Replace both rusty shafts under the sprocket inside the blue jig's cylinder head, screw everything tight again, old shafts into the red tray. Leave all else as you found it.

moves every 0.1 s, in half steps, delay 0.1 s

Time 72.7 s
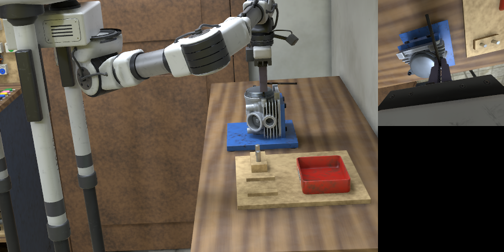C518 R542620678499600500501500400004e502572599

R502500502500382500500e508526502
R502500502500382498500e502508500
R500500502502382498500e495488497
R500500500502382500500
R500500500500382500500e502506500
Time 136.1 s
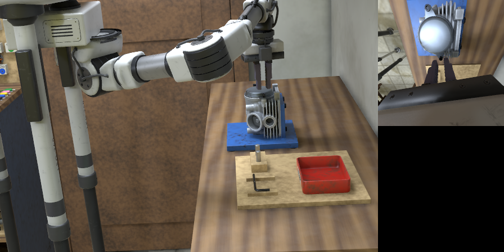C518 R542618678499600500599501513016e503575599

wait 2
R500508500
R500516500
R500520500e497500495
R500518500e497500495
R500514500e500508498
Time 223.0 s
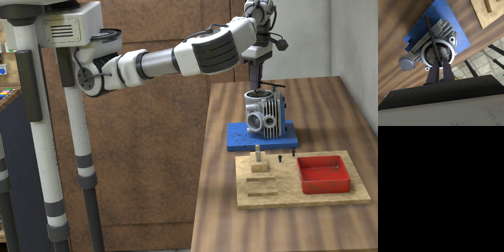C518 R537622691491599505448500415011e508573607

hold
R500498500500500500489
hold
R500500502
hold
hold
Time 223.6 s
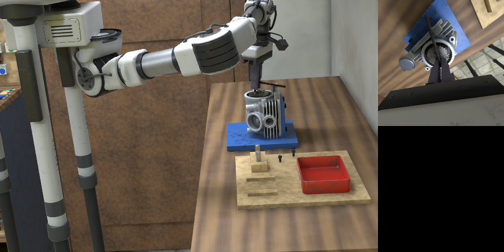C518 R537621691491599505448500415005e508573607

hold
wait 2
R500500500499476494500
R498502502495432485500e503498505
R498502502496402483500
R500502502498392491500e507514506
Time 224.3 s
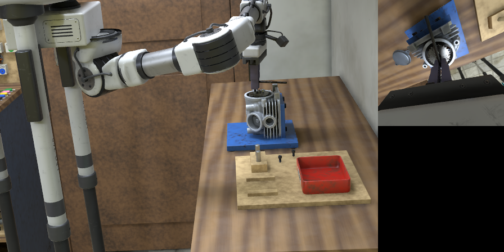C518 R537621692499600500488500401004e508573608

R500502500500390500500
R500502500500390502500
R500502500500392500500e506526501
R500502498500392500500e500502500
R500502498500390500500e495488495
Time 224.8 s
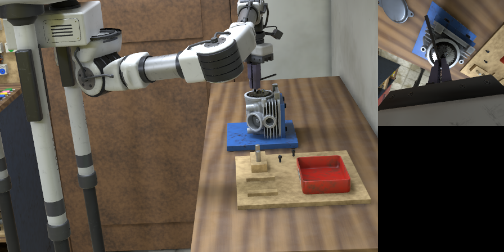C518 R537621692500600500579500438004e510578608

R500502498500390500500
R500502498498390500500e505514505
R500502498498390500500e500492502
R500502498500392500500e496484499
R502502498500392500500
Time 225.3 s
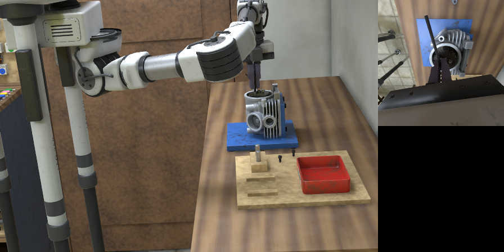C518 R537621692500600500597500526004e510578608

R502502498500390500500e503514503
R502502498500390500500e498486502
R502502498500392500500e497488497
R502502498500392500500
R502502498500390500500e502504502
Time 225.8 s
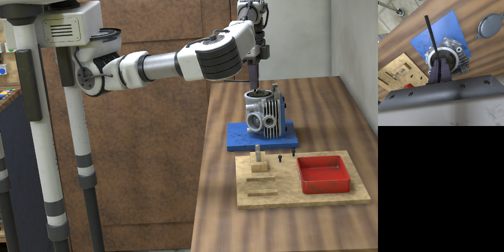C518 R537621692499600500518500598004e510578608

R502502498500390498500e496486499
R504502499500390498500e498498498
R504502499500390500500
R504502501500416500500e504516501
R502502500500460498500
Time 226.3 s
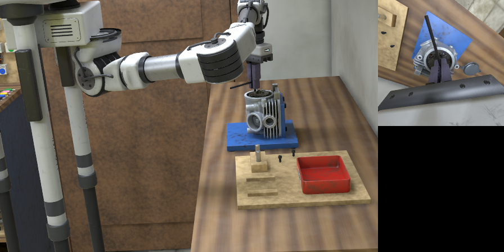C518 R537621692499600500430499571004e510579608

R502502500500490498500
hold
hold
R502496500
R500490500500510500500
R500490500500550500500
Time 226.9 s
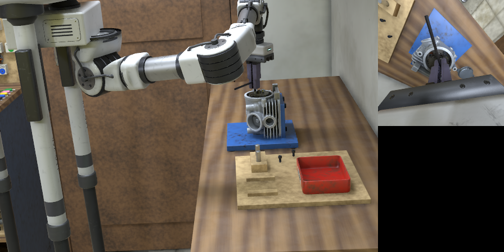C518 R537621692499600500427500568004e510579608

R500496500500592500500e494476499
R500500500500614500500
R500498502500618500500e492468498
R500500502500618500500
R500500500500616500500e491466502
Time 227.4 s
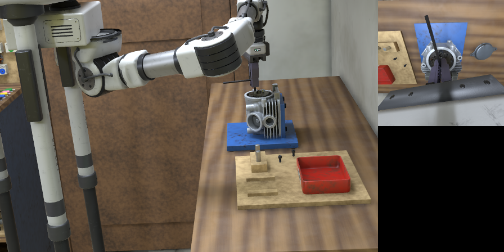C518 R537620692500600500508500600004e508572608

R500500500500616500500
R500500500500618500500e491466504
R500500502500618500500e489460504
R500500502500618500500
R500498500500618500500e498492502
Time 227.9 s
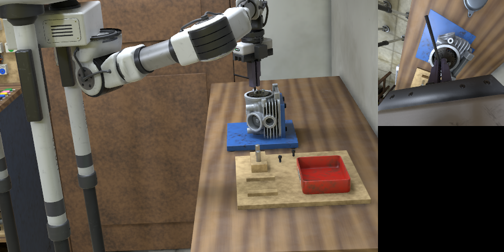C518 R537620692500600500593500538004e505562608

R500500498500618500500
R502500498500618500500e502506500
R500500500500618500500
R500500500500616500500e500500500
R500500500500616500500e502504500
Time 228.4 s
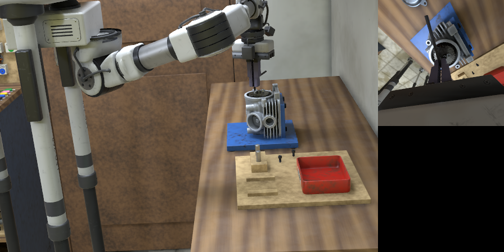C518 R537620692500600500582500443004e505562608

R500500500500618500500
R500500498500618500500e502506500
R500500498500618500500
R500500500500618500500e500504498
R500500500500618500500
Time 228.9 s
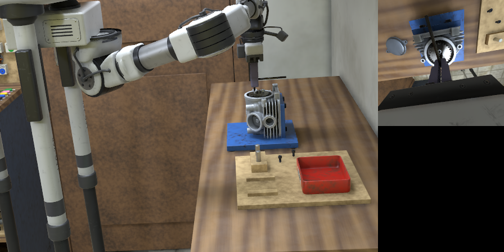C518 R537620692500600500476500403004e505563608

R500500500500618500500e500504498
R500500498500618500500e500504498
R498500500500610500500
R498502500498568500500
R500504500500524500500
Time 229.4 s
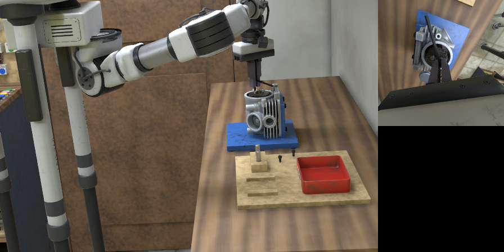C518 R537620691499600500404499471004e505561608

R502508500
R500510500500500500500
hold
hold
R500502500500450500500
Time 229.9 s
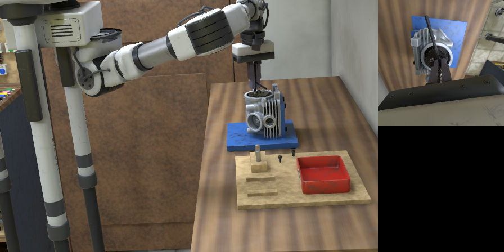C518 R537621691500600500403500476004e505562608

R502502500500402500500e509530496
R502502500500382500500
R502502500500380500500
R502502500500380502500e510532500
R502502500500382502500
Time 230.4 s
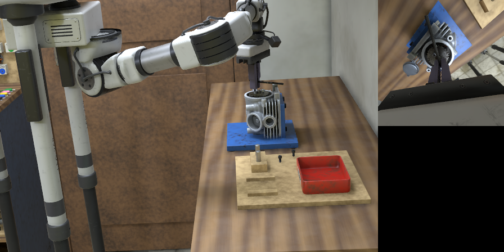C518 R537621692500600500460500408004e508571608

R502502500500382500500e508530500
R502502500500380500500
R502502500500380500500e507526504
R502502500500380500500
R500502500500382500500e500500500
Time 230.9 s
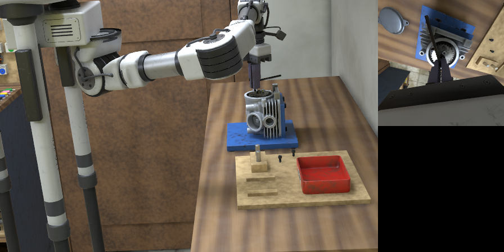C518 R537621692499600500555500416004e510577608

R500502500500382500500e497488497
R500502500500380500500
R500502500500380500500e502510500
R500500500500382500500e497488497
R500500500500382500500e498492500
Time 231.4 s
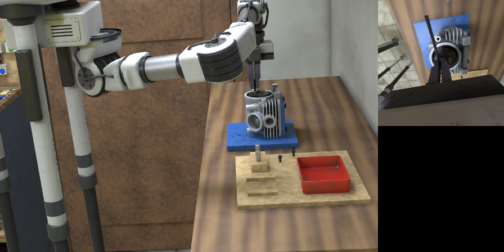C518 R537621692500600500597501523004e510577608

R500500500500382500500
R500500500500382500500e498498498
R500500500500382500500e497488497
R500500498500382500500e500502500
R500500498500382500500e500504500
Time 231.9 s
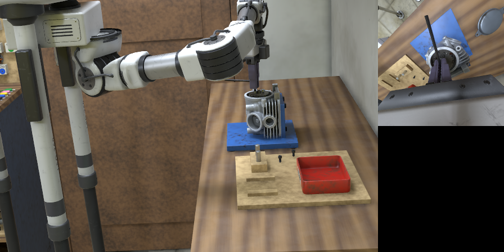C518 R537621692500600500534500594004e510577608

R500500498500382500500e497492497
R500500498500382500500e498500498
R502500498500390502500
R502494498500430502500e503508503
R500490500500482500500
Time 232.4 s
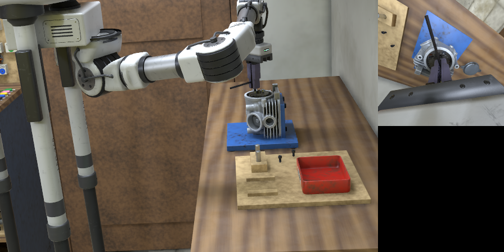C518 R537621692500600500433500574004e510579608

R500490500500546498500
R500496500500594498500e494478499
R500500500500614500500e492470498
R500500502500616500500
R500500502500616500500e492468500
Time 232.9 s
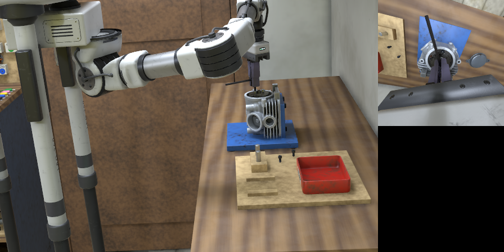C518 R537620692500600500473500596004e509574608

R500500502500618500500
R502498502500618500500
R500500502500618500500
R500500500500618500500
R500500500500618500500e489466502
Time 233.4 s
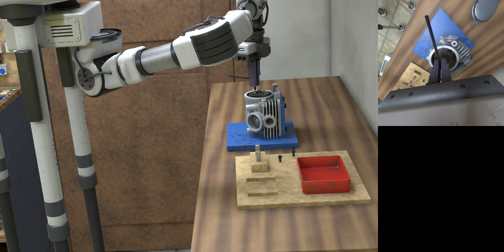C518 R537620692500600500580500559004e507567608

R502500500500616500500
R502500500500616500500e498490502
R502500500500618500500
R500500498500618500500e500502500
R500500498500618500500e500504498
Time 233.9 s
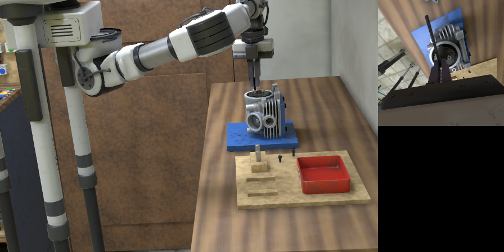C518 R537620692500600500589500455004e505562609

R500500500500618500500e500498500
R500500500500618500500e500500500
R500500498500618500500
R500500498500618500500e496494499
R500500498500618500500e503512497
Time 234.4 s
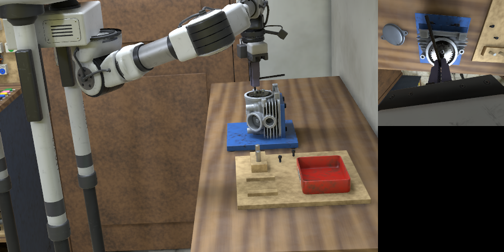C518 R537620692499600500511500401004e505562609

R498500500500616500500
R498500500500616500500e500502500
R498500500498618500500e502504500
R500500500498610500500
R500502500500570500500
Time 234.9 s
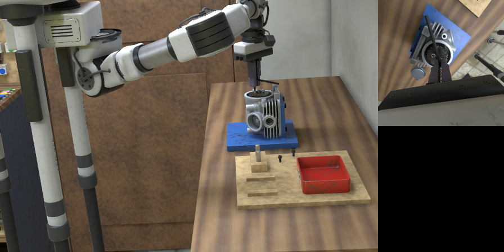C518 R537620691499600500417499445004e505563608

R500504500
R500506498
R500508500
R500506500
hold
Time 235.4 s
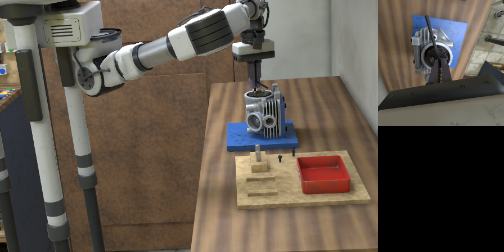C518 R537621691499600500404499472004e505562608

hold
R502502500500452500500
R502502500500402500500e509526498
R502502500500384500500
R502502500500382500500
